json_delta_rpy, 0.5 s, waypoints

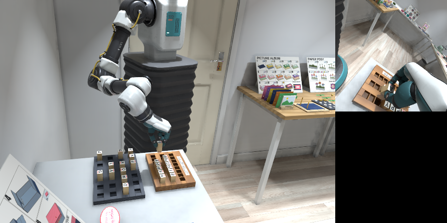R 388 -262 86, 2 4 -100, 34 94 4, 5, tips 15 33 124, 16 61 125, 7 45 62, -10 43 56, -22 42 51. Base. Camera 1031 -716 578, -73 55 -41, 57 82 7

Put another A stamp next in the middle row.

{"arm": {"position": {"x": -4.1, "y": 25.9, "z": -24.3}, "rotation": {"roll": 0.2, "pitch": 0.1, "yaw": 0.0}, "grip": 0.00, "thumb": {"thumb_x": 1.0, "thumb_y": 11.9, "thumb_z": -3.7}, "index": {"index_x": 1.7, "index_y": -11.3, "index_z": -3.8}, "middle": {"middle_x": 0.0, "middle_y": 0.0, "middle_z": -0.1}, "ring": {"ring_x": -0.1, "ring_y": 0.2, "ring_z": -0.1}, "little": {"little_x": 0.4, "little_y": 0.0, "little_z": -0.1}}, "base": {"forward": -0.1, "left": 0.0, "turn_left": 0.0}}
